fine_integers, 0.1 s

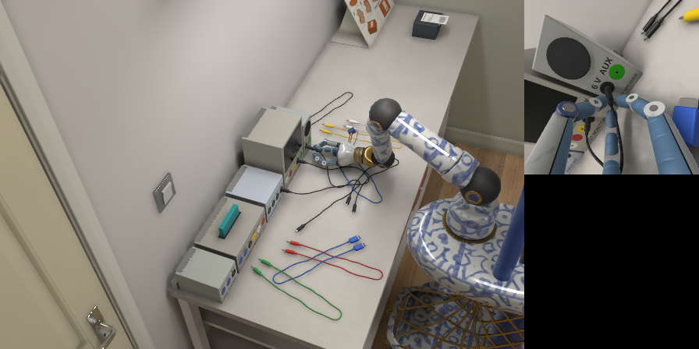R 632 -184 860, 98 2 -17, -17 0 -98, 15, tips 0 -15 147, 14 8 147, -13 8 147. Base. Camera 68 1230 2287, 35 -61 -71, -90 -43 -8
63204,-18370,86045,-13458,13214,-11052,1501,0,-1480,14680,1433,795,14691,-1328,767,14661,0,0,0

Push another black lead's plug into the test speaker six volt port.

63111,-18373,86019,-13445,13211,-11059,532,0,-980,14680,933,495,14691,-927,523,14687,2,0,0
